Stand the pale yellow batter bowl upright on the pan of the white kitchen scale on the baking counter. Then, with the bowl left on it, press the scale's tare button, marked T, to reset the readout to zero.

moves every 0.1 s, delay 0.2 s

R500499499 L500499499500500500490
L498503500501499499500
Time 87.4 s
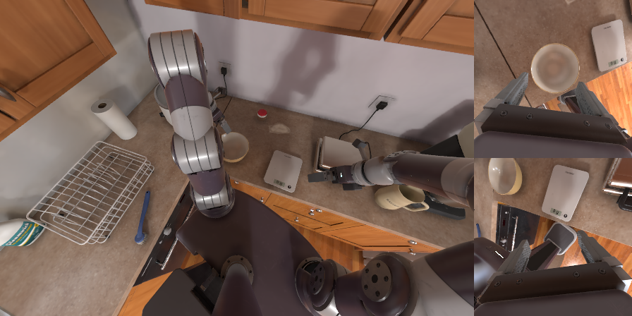C561 R575633308469592525595529514094e568532251 L482647379532594511560489420094e474541327

L496509501502497496474
L493515502502495493500
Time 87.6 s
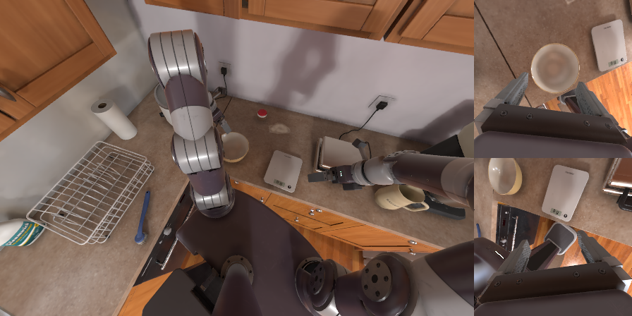C561 R575633308469592525595529514094e568532251 L482648380532594512560489421094e473542327

L491519504504493490460
L491520505505491488500
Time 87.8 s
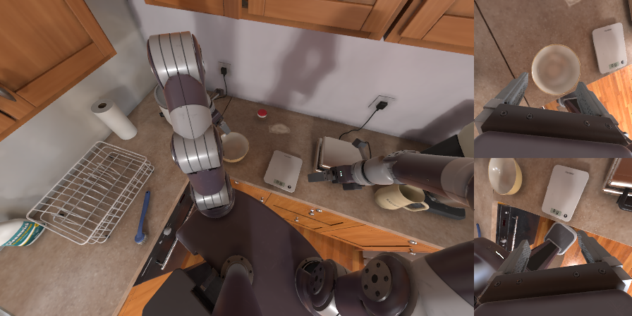C561 R575633308469592525595529514094e567532251 L480651380536592514562487423094e471544329

L491519505505490488479
L491517505505490488500
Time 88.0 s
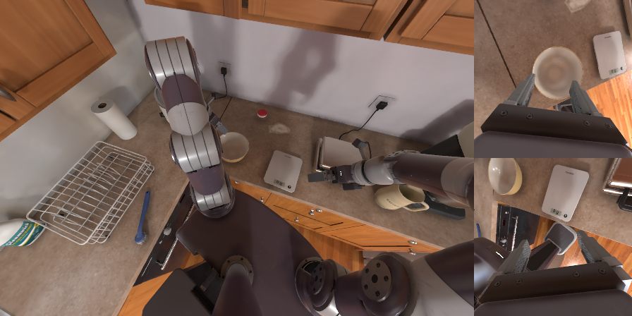C561 R575633308469592525595529514094e568532251 L479656381543588519566484426054e467548332

L492517504505490488500
L492516504506490488500
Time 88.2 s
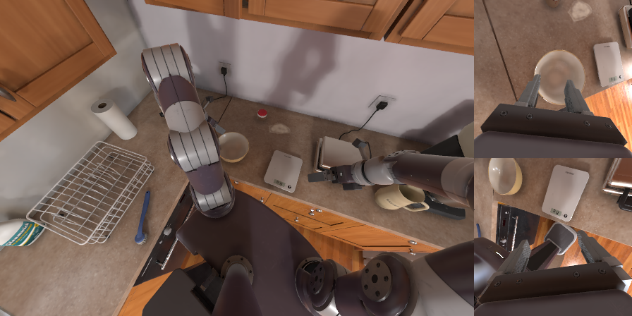C561 R575633308469592525595529514094e568532251 L477660383550583526569480431049e462552335

L491517505506490488500
L490519505505491488500
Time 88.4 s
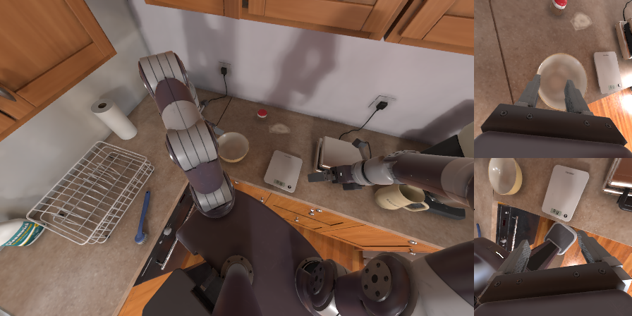C561 R575633308469592525595529514094e568532251 L475664384555577533572476435049e457557336

L489520504504492489500
L491518503503494492500
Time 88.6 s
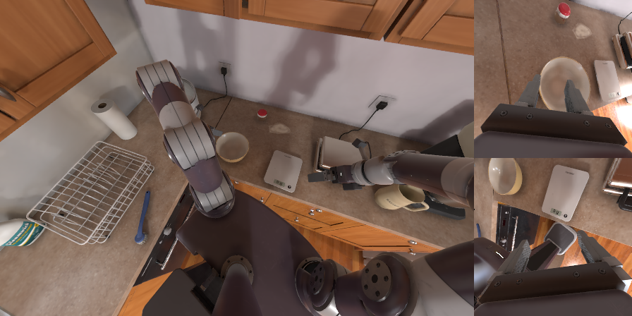C561 R575633308469592525595529514094e568532251 L473668385559570540574471439049e452564338

L494514502502496496500
R501500498 L497508500
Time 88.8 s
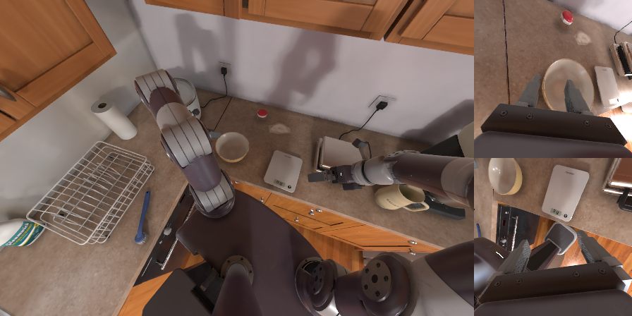C561 R575633308469592525595529514094e568532250 L471672386562565544575468442049e448570340

hold
hold
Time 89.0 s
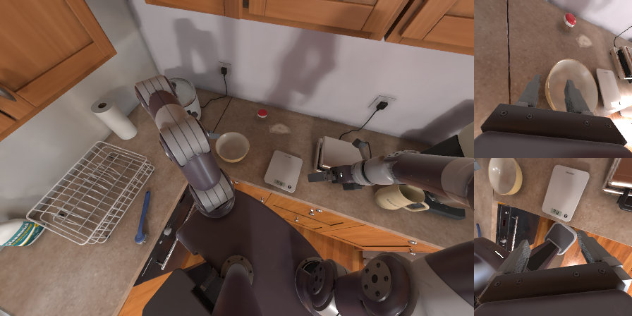C561 R575633308469592525595528514094e568532250 L470675387562564545575467443049e447572340

hold
hold
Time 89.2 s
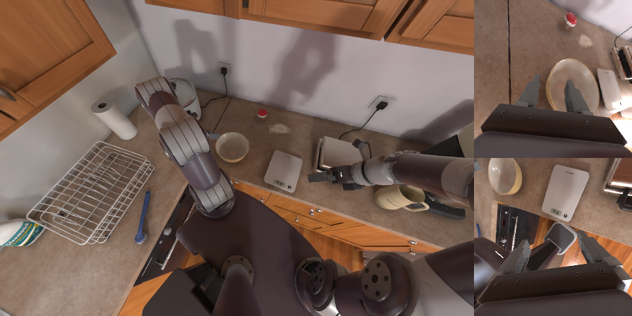C561 R575633308469592525595529514094e568532251 L470675387562564545576467443049e447572341

hold
hold
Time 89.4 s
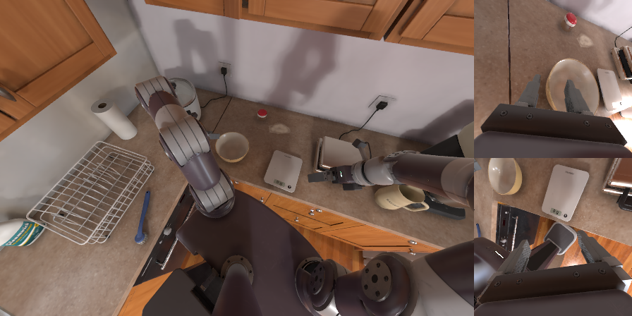C561 R575633308469592525595529514094e568532251 L470675387562564545576467443049e447572341

L500498498
hold
hold
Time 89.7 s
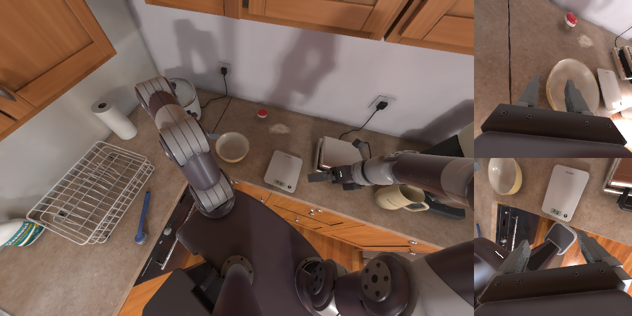C561 R575633308469592525595528514094e568532250 L470675387562564545576467443049e447572340

L501500499
L506506502
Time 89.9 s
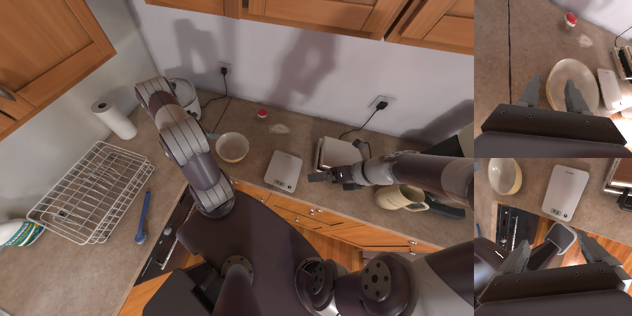C561 R575633308469592525595529514094e568532251 L470674386562564545576467443049e447572340

L511514505
L516521507
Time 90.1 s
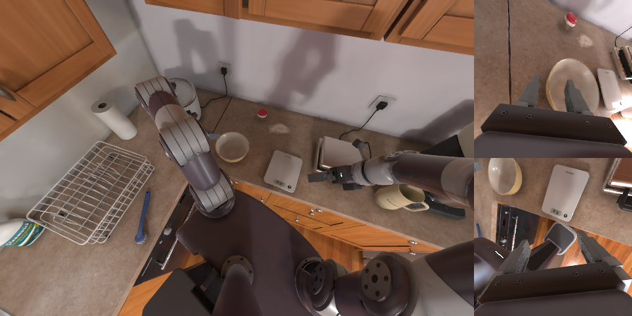C561 R575633308469592525595528514094e568532251 L471676387562564545576467443049e447573341

L518525508
L517524508
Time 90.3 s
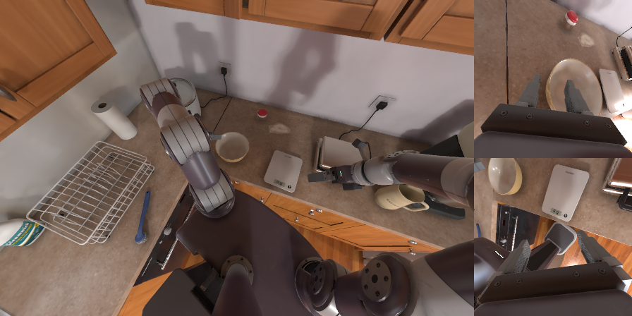C561 R575633308469592525595528514094e568532251 L474680389562564545575467443049e449577344

L515520507
L511514504
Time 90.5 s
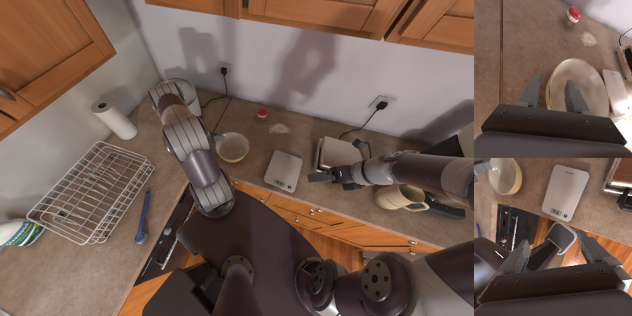C561 R575633308469592525595528514094e568532250 L478686391562564545575467443049e450582347

L507509502
L504504500
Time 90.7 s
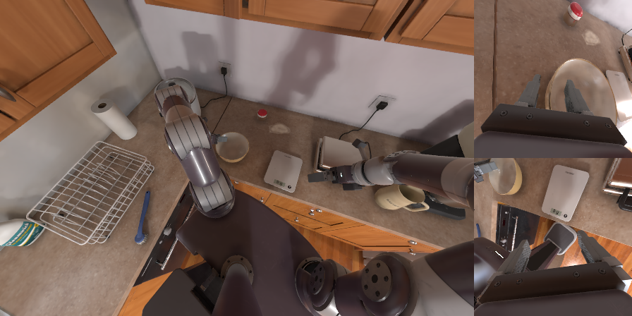C561 R575633308469592525595528514094e568532250 L480690392562564545575467443049e452586349

hold
L500499499
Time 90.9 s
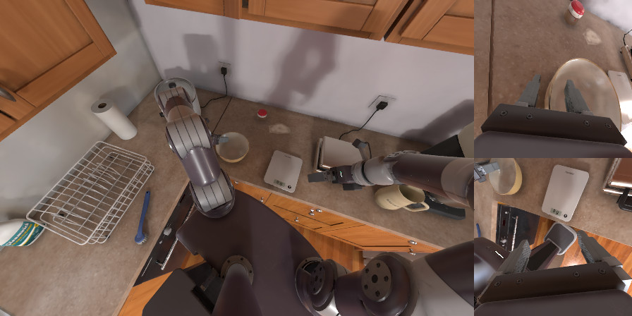C561 R575633308469592525595529514094e568532250 L481691393562564545575467443049e453587350

L500499499500500500460
L500499499500500500460
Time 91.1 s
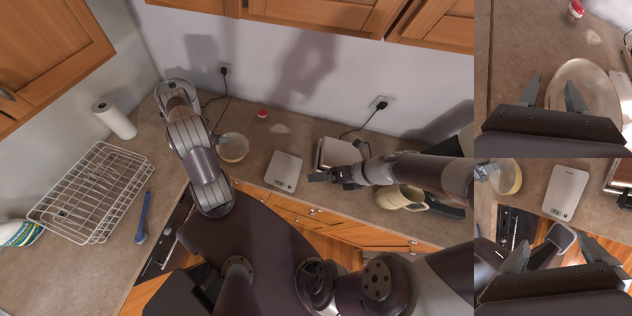C561 R575633308469592525595529514094e568532251 L481691393562564545576467443049e453587350

L500498499500500500469
hold
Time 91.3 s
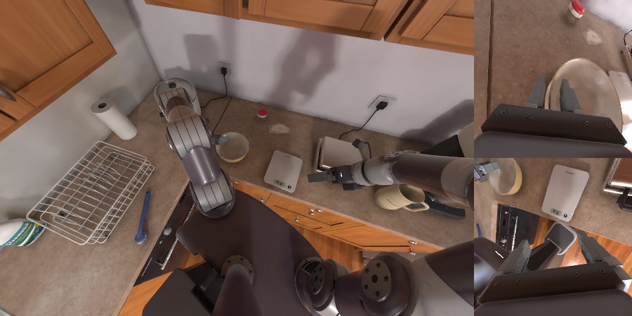C561 R575633308469592525595529514094e568532250 L481691393562564545575467443012e453587350

hold
hold
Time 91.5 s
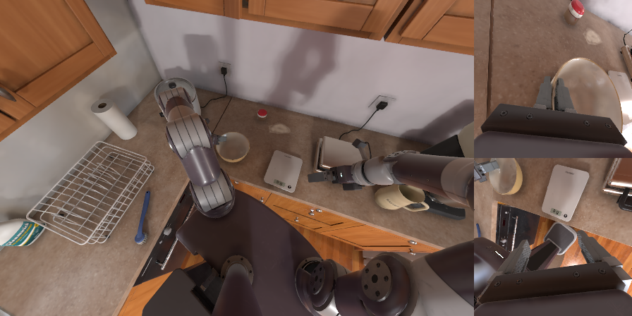C561 R575633308469592525595529514094e568532250 L481691393562564545575467443012e453587350

L500498498
L500493498
L500487498
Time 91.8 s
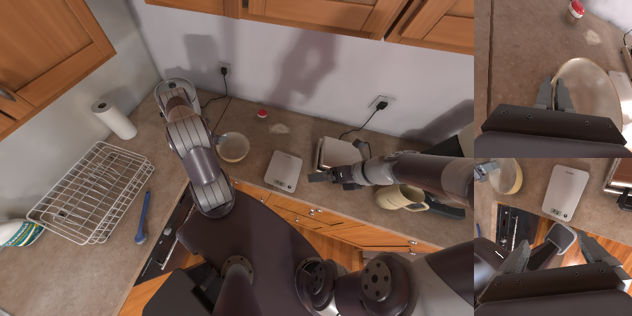C561 R575633308469592525595529514094e568532250 L481691393562564545575467443012e453587350

L503480498
L505475496
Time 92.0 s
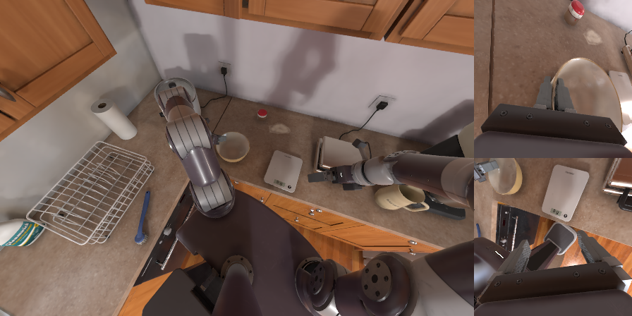C561 R575633308469592525595529514094e568532250 L481689392561565545576469443012e453584349

L506478496
L506484496
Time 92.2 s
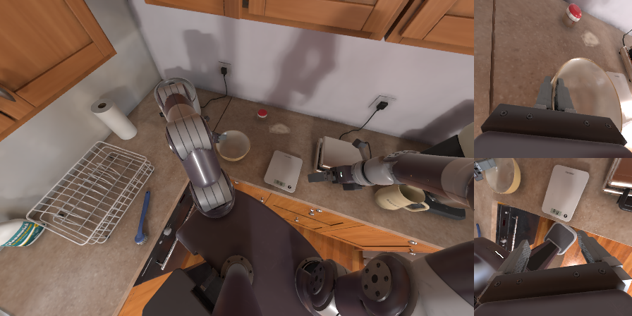C561 R575633308469592525595529514094e568532250 L482684392561565545576468443012e455580347

L504491497
hold
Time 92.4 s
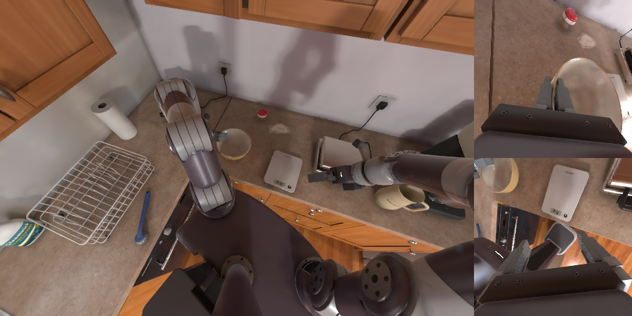C561 R575633308469592525595529514094e568532250 L483681392561565546576469443012e456577347

hold
hold
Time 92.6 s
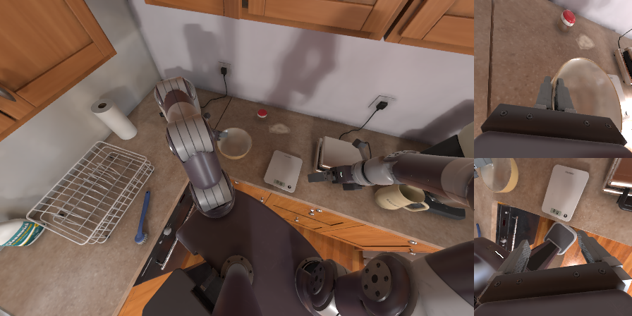C561 R575633308469592525595529514094e568532250 L483680392561565545576469443012e456577347

L500497498499500498500
hold
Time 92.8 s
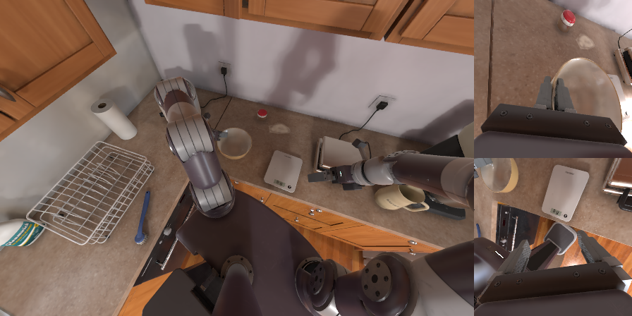C561 R575633308469592525595528514094e568532250 L483681392561565545576469443012e456577346

L505496497
L514494494499501499500
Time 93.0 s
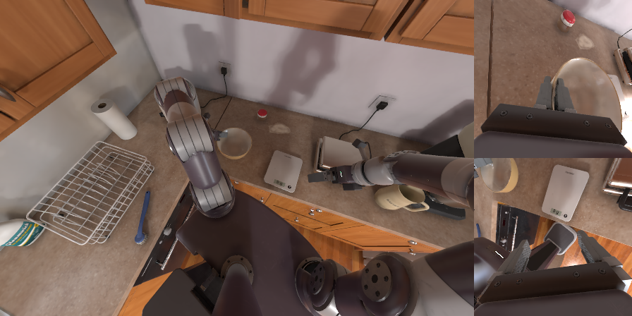C561 R575633308469592525595529514094e568532250 L483680392562564545576468443012e456577347

L525492490499502498500
L537490487499504498500
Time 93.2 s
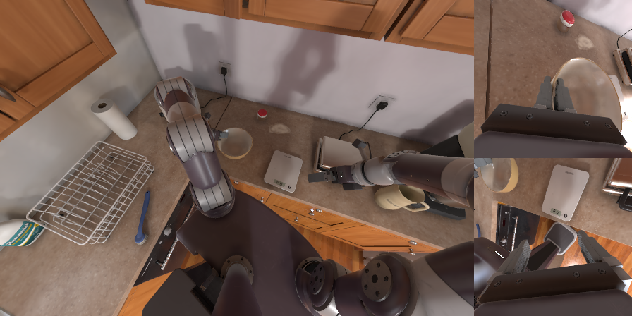C561 R575633308469592525595528514094e568532250 L486680391562565545576468443012e458576346

L546491484499505498500
L551493483499506499500
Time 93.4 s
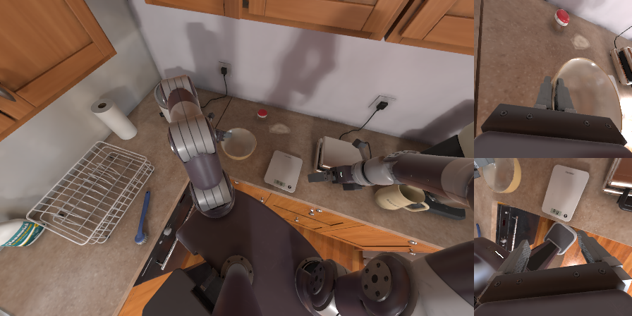C561 R575633308469592525595528514094e568532250 L494678389563564544574468441012e463574346

L553495482499507498500
L553496481499508498500
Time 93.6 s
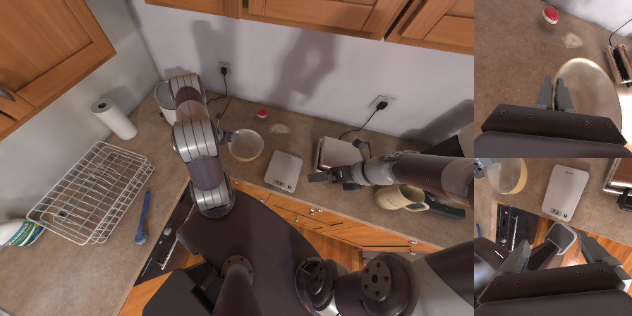C561 R575633308469592525595528514094e568532250 L504677386564565542572468439012e470572346

L553497481499508498500
L554497481499508498500
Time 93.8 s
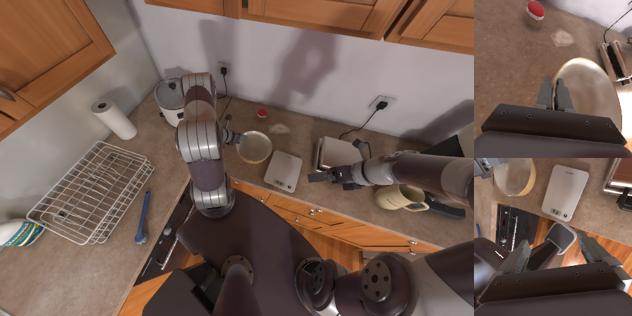C561 R575633308469592525595528514094e567532250 L515677383566564538569468435012e477572346

L553497481499508498500
L553497481499508499500
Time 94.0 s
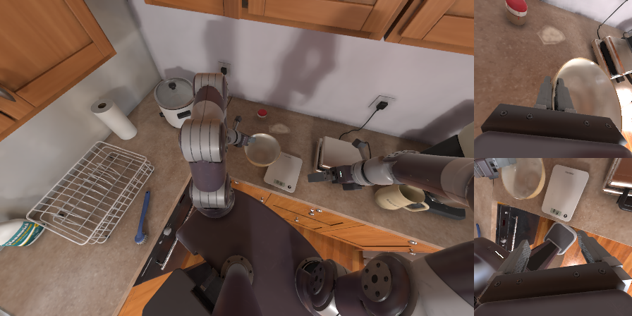C561 R575633308469592525595528514094e567532250 L527677379568564535565468432012e486572345

L552498482499507499500
L548501483498506498500
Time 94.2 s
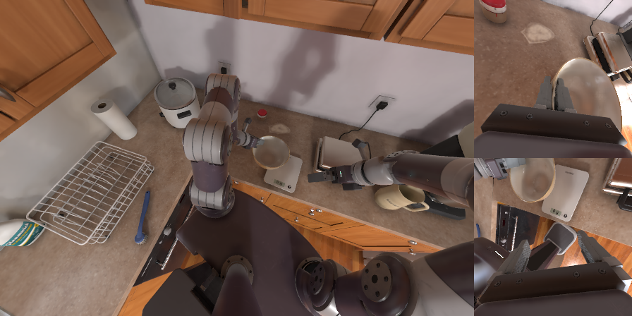C561 R575633308469592525595528514094e567532250 L538677375570564532562468428012e494572343

L540505486498505498500
L530510489
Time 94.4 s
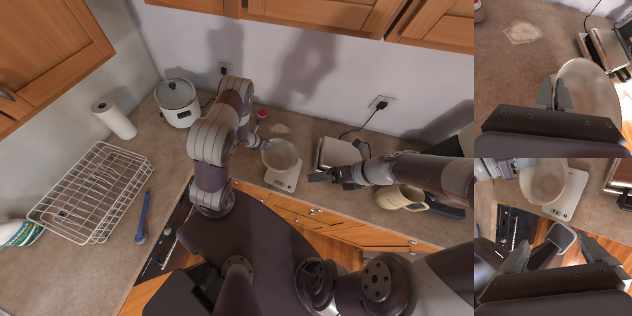C561 R574633308469592525595528514094e567532250 L549678372571564529559468426012e502573342

L520512492
L511511495
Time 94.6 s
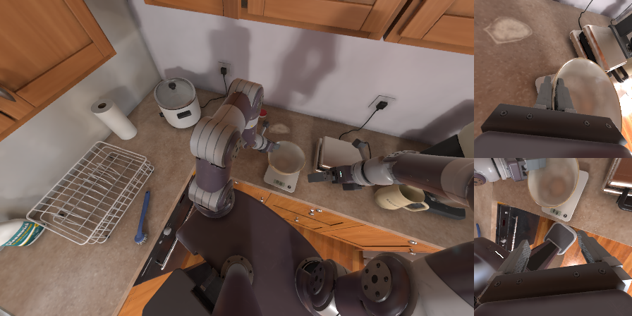C561 R574633308469592525595528514094e567532250 L556681370571564527558468425012e507576341

L504507497
hold
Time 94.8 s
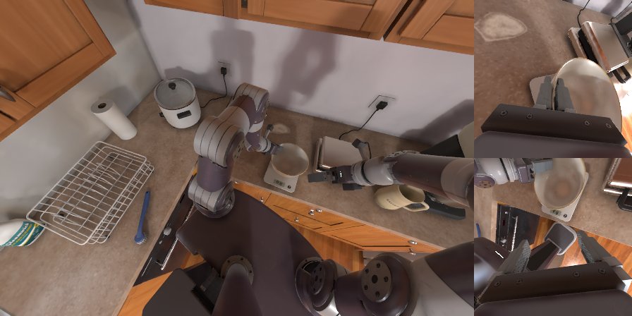C561 R574633308469592525595529514094e567532250 L558684369572564527557468425012e509579341

hold
hold
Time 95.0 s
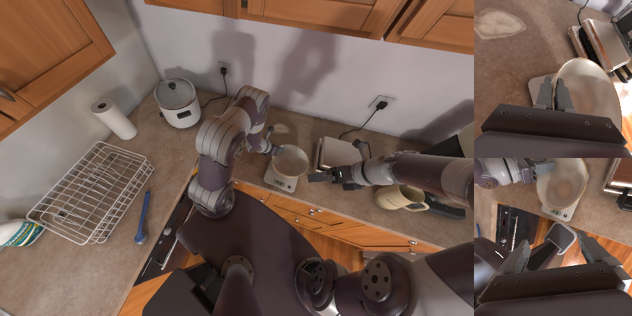C561 R574633308469592525595529514094e567532250 L559685369572564527557467425012e510580341

L500499499
L500502499
L500503498
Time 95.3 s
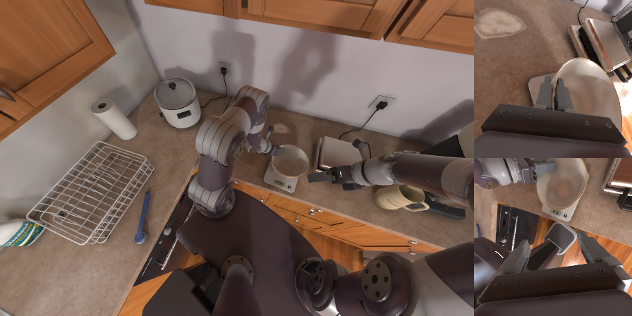C561 R574633308469592525595529514094e567532250 L559685369572564527557467425012e510580341

L499503498
L499503498
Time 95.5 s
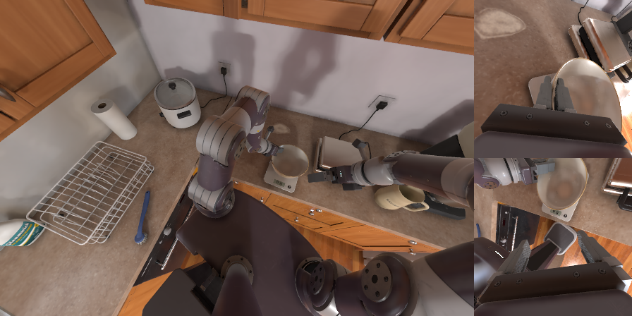C561 R574633308469592525595529514094e567532250 L559686369572564527557468425012e510581342

L499504498
L499498499499500499500
